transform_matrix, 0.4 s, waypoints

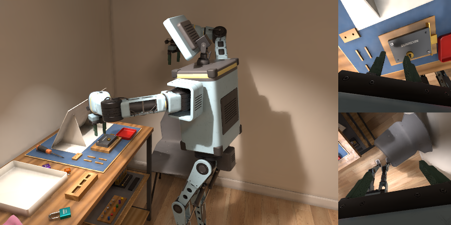R 436 -362 1259, 0 0 -100, 0 -100 0, 110. L 473 366 969, 1 1 -100, -28 -96 -1, 42. Base. Camera -604 1348 1728, 48 -78 -40, -84 -54 3
right matrix: 1.000 0.001 0.001 0.436 0.001 -1.000 0.001 -0.362 0.001 -0.001 -1.000 1.259; gripper: 0.110
left matrix: 0.961 -0.276 0.011 0.473 -0.276 -0.961 0.010 0.366 0.008 -0.012 -1.000 0.969; gripper: 0.042
base: 0.000 0.000 0.000

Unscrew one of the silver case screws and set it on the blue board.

left matrix: 0.959 -0.284 0.010 0.490 -0.284 -0.959 0.009 0.372 0.007 -0.012 -1.000 0.944; gripper: 0.019
